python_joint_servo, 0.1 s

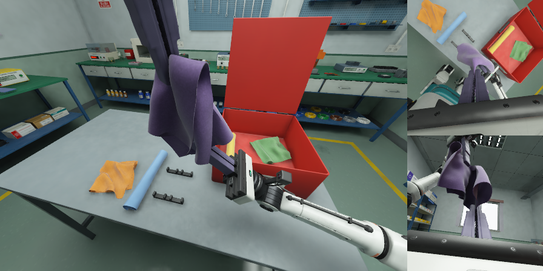R joints 52 33 -83 103 35 48 -153, 383 82 1104, 0 79 61, 100 -1 0, 3. L joints 158 29 -103 94 -40 99 118, 331 101 1271, 23 -5 -97, 76 -61 22, 4. Torso joints 332. Base. Head 12 38. Camera 154 18 1314, 77 16 -62, 21 -98 0
right.servo_j([0.909, 0.580, -1.449, 1.799, 0.613, 0.841, -2.675])
right.gripper.move(0.003)
left.servo_j([2.765, 0.498, -1.793, 1.640, -0.701, 1.730, 2.052])
left.gripper.move(0.004)
torso.move(0.332)
base.move(0.000, 0.000, 0.000)
head.move(0.211, 0.664)

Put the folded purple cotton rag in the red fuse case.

right.gripper.move(0.005)
left.gripper.move(0.006)
head.move(0.209, 0.667)
